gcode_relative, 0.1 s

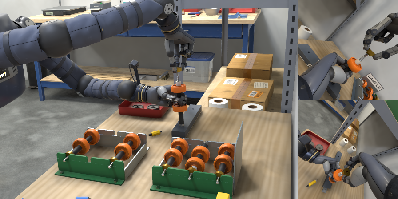R 666 88 219, 5 -8 -100, 32 94 -5, 20, tips 15 26 125, 25 61 126, 6 61 126, -10 43 56, -22 41 51. L 676 68 114, 58 -81 -7, -81 -58 1, 0, tips 17 -43 122, 24 -52 125, 6 -49 124, -10 -42 56, -22 -41 51. Base. Camera 806 -1069 523, -19 92 -33, 98 18 -4

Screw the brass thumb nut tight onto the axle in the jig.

T1 G91 G1 X0.1 Y-0.1 Z-7.1 A0.0 B0.0 C0.0 S4.8
